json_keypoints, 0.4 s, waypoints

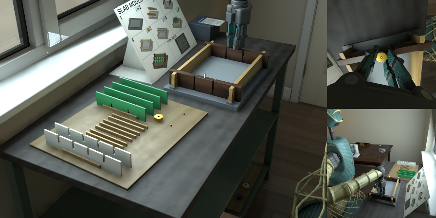R 538 -322 100, -1 -1 -100, -71 70 0, 24. Camera 451 1269 754, 20 -83 -52, -97 -23 0
{"arm": {"points": [538.5, -320.9, 220.5, 553.4, -337.2, 100.5, 522.0, -306.1, 100.5]}}

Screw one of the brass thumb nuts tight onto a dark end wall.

{"arm": {"points": [537.8, -320.0, 220.2, 536.9, -338.2, 100.3, 538.4, -303.6, 100.1]}}
